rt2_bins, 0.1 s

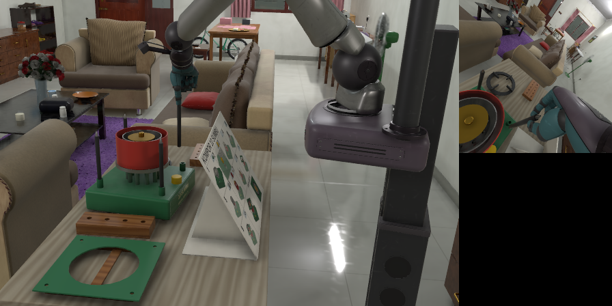R 571 -109 309, 1 -2 -100, 30 -95 2, 2, tips 15 33 124, 16 54 125, 7 45 63, -10 42 56, -22 42 51. Base. Camera -3 1185 666, 28 -89 -35, -95 -31 3

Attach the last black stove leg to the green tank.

0 128 124 118 128 128 128 255 128 128 128 128 128 128 128 128 128 128 128 128 128 128 128 128 128 128
